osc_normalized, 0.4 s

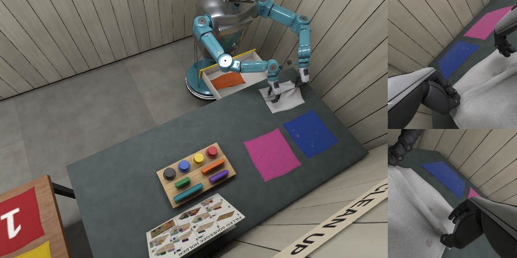R 703 -2 841, 1 1 -100, 100 -10 1, 39, tips 15 20 124, 21 74 125, 4 74 125. L 722 181 878, 2 0 -100, -100 6 -2, 0, tips 14 -38 122, 21 -44 123, 4 -48 124. Base. Camera 1120 -891 2016, -34 24 -91, 48 88 6

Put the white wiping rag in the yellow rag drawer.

[-0.009, -0.002, -0.086, 0.000, 0.000, 0.000, 0.19, 0.000, 0.000, 0.000, 0.000, 0.000, 0.000, 0.000, 0.000, 0.000, 0.000, 0.000, 0.000, 0.000, 0.000, 0.000, 1.00, 0.000, 0.000, 0.000, 0.000, 0.000, 0.000, 0.000, 0.000, 0.000, 0.000, 0.000, 0.000]
